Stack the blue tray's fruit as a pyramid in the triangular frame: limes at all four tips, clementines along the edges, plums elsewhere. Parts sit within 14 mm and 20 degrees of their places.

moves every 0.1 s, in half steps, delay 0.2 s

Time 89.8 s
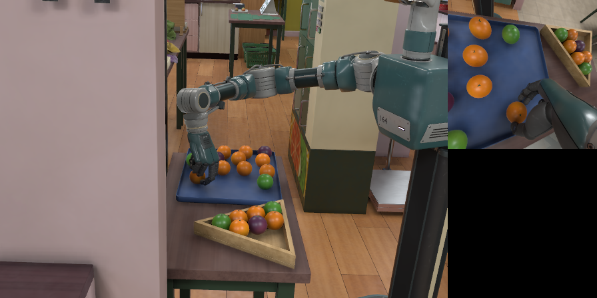C522 R486650583470590531563543436045t515516625i524577626m506576626r490540566l478539559e534597644

R503500500t500503499i500499500m500498499
Rt500508498i500498499m500497498r500500499l501500499
R503498500t501514498i500497499m500495498r500500497l501500497
R501492498t501514498i499495499m500494498
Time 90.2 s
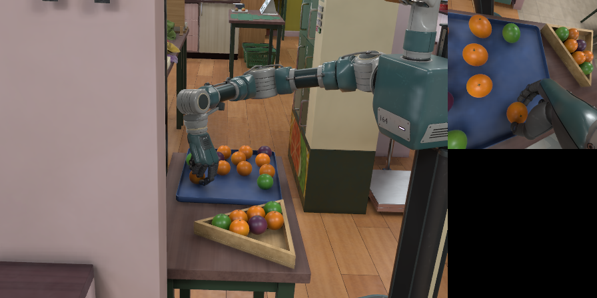C522 R486651584469590531563544436041t515516625i524572626m506572626r490540566l478539559e534597644

R502484497r500500497
R505468494500498500500i499494499m500493498r500500497l500500498e496482499
R510454487t500511498l501500498
R521446463500496500500r500500497l501501498
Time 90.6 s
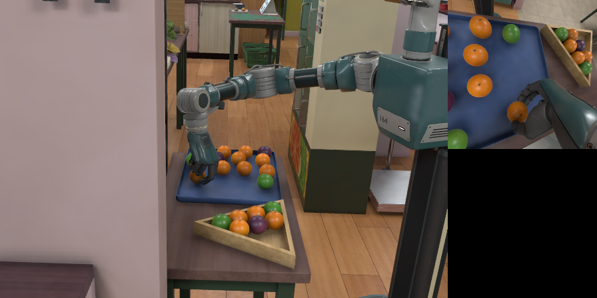C522 R486649584469590531563544436038t515519624i524573625m506572625r490540563l479539557e534596644

R533448434500494500500r500501497l500501498
R542462416502492501500
R547480410502494501500r500501498l500500498
R547490410500494500500
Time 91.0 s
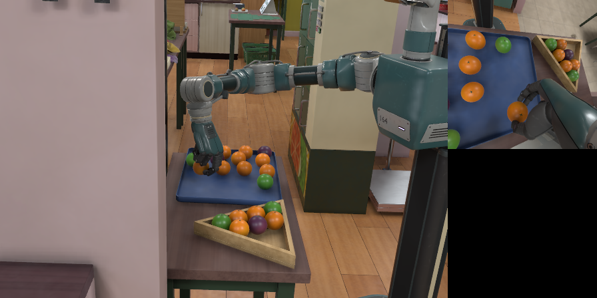C522 R489639576468590530565543438038t515519624i524572625m506572625r490540559l479540554e532592640

R547492410500494500500r500501498l500501498e486494439
R547492410500494500500
R548492408500492500500
R548494408500492500500r499501499
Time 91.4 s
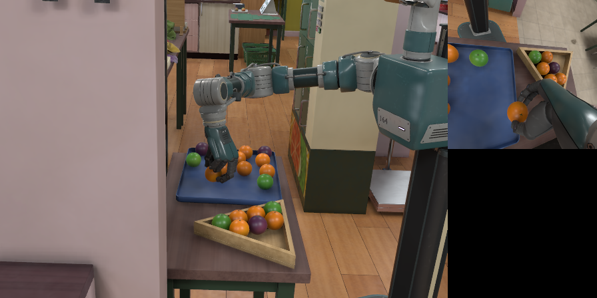C522 R499636556467590529568544441038t515519624i524572625m506572625r490541557l479541552e528592627

R547494410499494502500
R547494410497494500500
R547494410498494499500
R547494410500492500500
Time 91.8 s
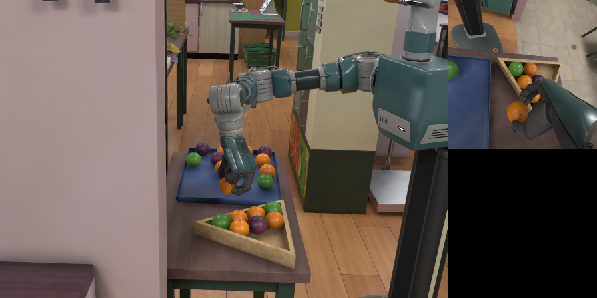C522 R509635536465590527571544445038t515519624i524572625m506572625r490542556l478542551e527592611

R549496411499492502500e514486417
R549506411499494502500e520490419
R544518417500494500500
R532534442500494500500
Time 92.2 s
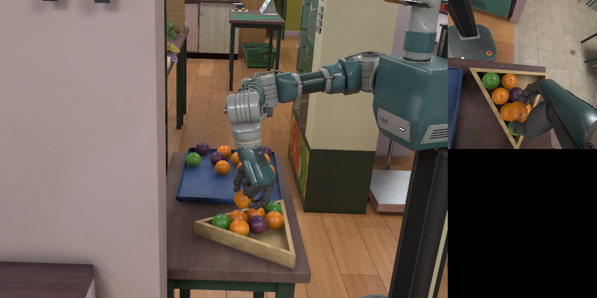C522 R519634516464590525574544449038t515519624i524572625m506572625r490542556l478542551e529590593

R517540468
R509526489
R504508498
hold
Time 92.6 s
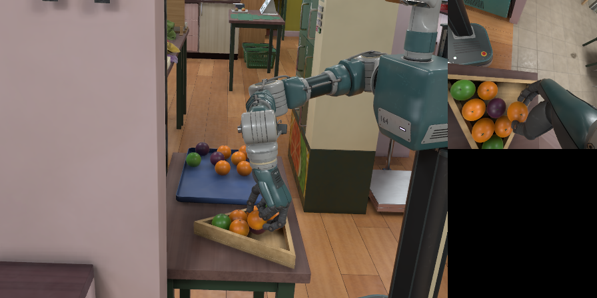C522 R525639503463590524576544452038t515519624i524572625m506572625r490542556l478542551e534592580

hold
R502522501
R502542501500498500500
R502538501
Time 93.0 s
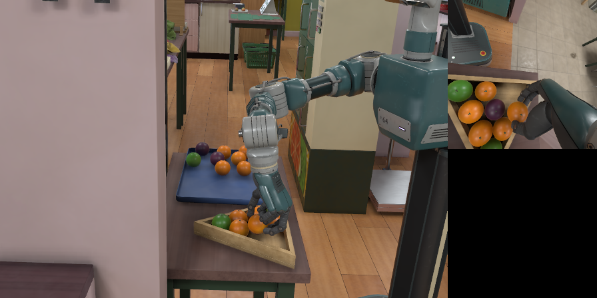C522 R525642502463590523576544451038t515519624i524572625m506572625r490542556l478542551e534593580

R504520501
hold
R503500500
hold
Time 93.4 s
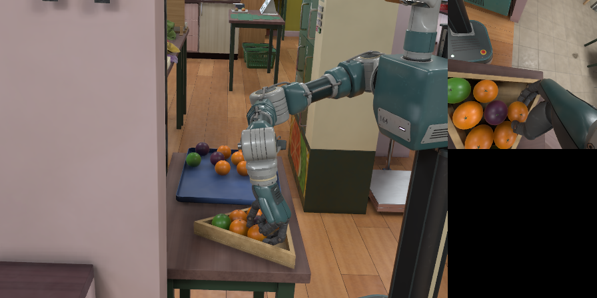C522 R525649503463590523576544452038t515519624i524572625m506572625r490542556l478542551e535597580

hold
Rt500506499i500497499m500497499
Rt500499500i500499500m500499500
Ri500501500m500501500
Rt500499500i500502500m500502500
Rt500499500i500503500m500503500
Rt500497500i500503500m500503500
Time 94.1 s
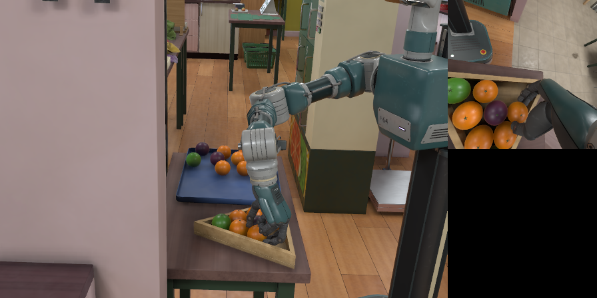C522 R525649503463590523576544452040t515517624i524573625m506572625r490542556l478542551e535597580

Rt500494500i500507500m500507500r500500503l500499501
Rt500495500r500499504l501498505
Rt500498500m500505500r500498507l500499504
Rl500499503
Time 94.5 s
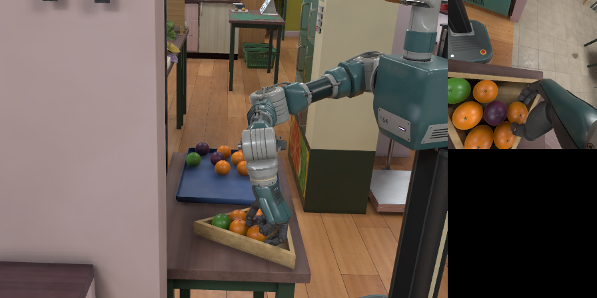C522 R525649503463590523576544452047t515514624i524577625m506577625r490542556l478541551e535597580

R502496501r500500504l500500502
R502486501r500500502
R502472501500504500500r500500502l501500502
R501456506500508500500r500500502
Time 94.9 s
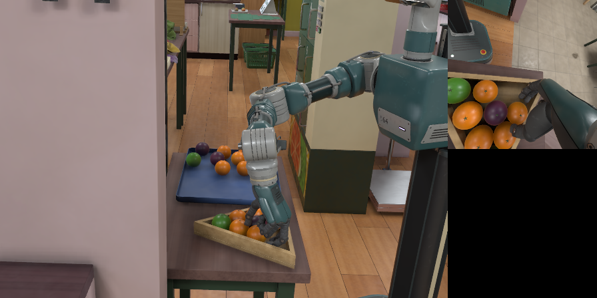C522 R525649503463590523576544452054t515512624i524581625m506581625r490540563l478540556e535597580

R499446524502512501500l500500502
R498442552502516501500l500500502
R498454577502520501500e473484575
R498478594502522501500e475494592
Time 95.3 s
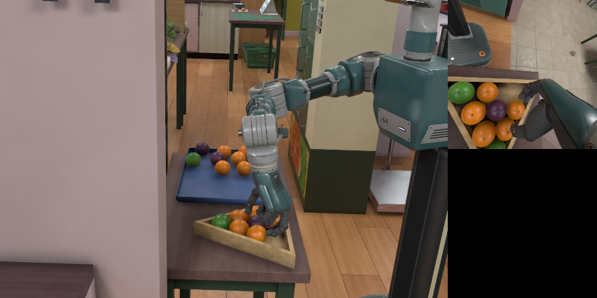C522 R525640505464590525573544448054t515512624i524581625m506581625r490540566l478540558e533594583

R496496600503522500500e481504599
R496502600503522500500
R496506600503522500500
R496506600502524501500
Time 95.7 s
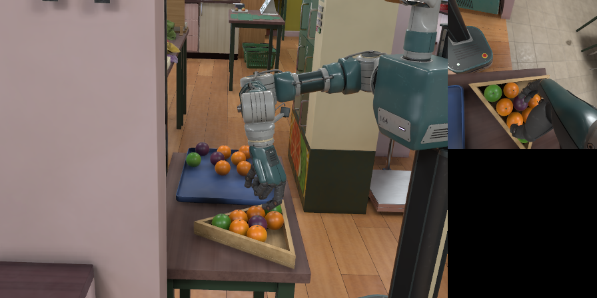C522 R524634524468589531564545438054t515512624i524581625m506581625r490541566l478540560e528592602

R497506599502524501500
R497506599503522500500
R497506599503522500500
R496506600503522500500
